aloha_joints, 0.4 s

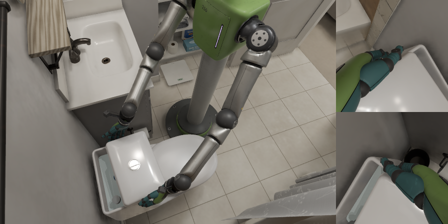R joints 50 -10 -46 32 11 -50 151, 733 55 318, 59 61 -53, 11 -71 -69, 12, tips 69 88 87, 29 106 121, 6 124 124, -18 112 121, -43 99 102. L joints 43 21 -8 34 56 -46 46, 735 336 321, 35 -79 -51, -60 -60 53, 10, tips 69 -87 86, 30 -114 118, 5 -111 128, -19 -117 118, -39 -94 104. Camera 759 495 1364, -31 -36 -88, -79 61 3
[0.743, 0.369, -0.142, 0.601, 0.973, -0.797, 0.809, 0.11, 0.069, -0.087, 0.086, 0.030, -0.114, 0.118, 0.005, -0.111, 0.128, -0.019, -0.117, 0.118, -0.039, -0.094, 0.104, 0.874, -0.178, -0.806, 0.566, 0.184, -0.873, 2.635, 0.13, 0.069, 0.088, 0.087, 0.029, 0.106, 0.121, 0.006, 0.124, 0.124, -0.018, 0.112, 0.121, -0.043, 0.099, 0.102]

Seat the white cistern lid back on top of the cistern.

[0.746, 0.363, -0.144, 0.583, 0.979, -0.788, 0.793, 0.00, 0.069, -0.087, 0.086, 0.030, -0.115, 0.118, 0.009, -0.101, 0.131, -0.020, -0.116, 0.119, -0.042, -0.099, 0.103, 0.899, -0.175, -0.875, 0.545, 0.251, -0.883, 2.658, 0.07, 0.069, 0.088, 0.087, 0.025, 0.096, 0.123, 0.005, 0.124, 0.124, -0.020, 0.118, 0.118, -0.038, 0.091, 0.105]
